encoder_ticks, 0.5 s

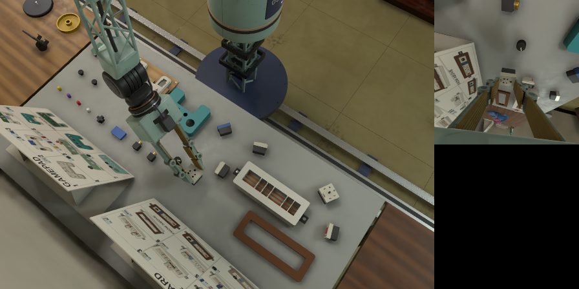R joints 86 55 121 98 39 -5, 284 -676 89, 63 -11 -77, 1 99 -13, 44. Torso joints 228. Base. Camera 591 -897 1124, -26 29 -92, 79 61 -3
3030,2672,3420,3164,2492,1994,44,228,0,0,2048

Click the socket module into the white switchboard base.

2985,2683,3282,2779,2581,1952,36,228,0,0,2048
